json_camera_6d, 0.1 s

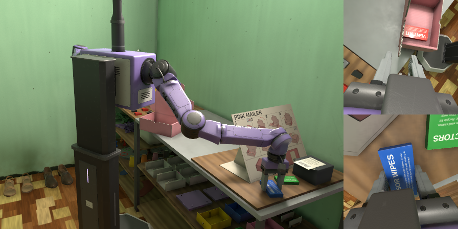R 405 295 1200, -4 95 29, 99 1 10, 54. L -172 -171 1955, 45 89 -5, -54 23 -81, 36. Base. Camera 649, 4 -95 -30
{"right": {"position": [0.405, 0.295, 1.200], "rotation": [-0.092, -0.297, 0.950, 0.995, 0.013, 0.100], "gripper": 0.054}, "left": {"position": [-0.172, -0.171, 1.955], "rotation": [0.712, -0.390, -0.583, -0.538, 0.229, -0.811], "gripper": 0.036}, "base": [0.000, 0.000, 0.000]}

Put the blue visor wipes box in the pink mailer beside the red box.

{"right": {"position": [0.406, 0.280, 1.196], "rotation": [-0.092, -0.297, 0.950, 0.995, 0.011, 0.100], "gripper": 0.052}, "left": {"position": [-0.172, -0.171, 1.956], "rotation": [0.712, -0.390, -0.583, -0.538, 0.229, -0.811], "gripper": 0.036}, "base": [0.000, 0.000, 0.000]}
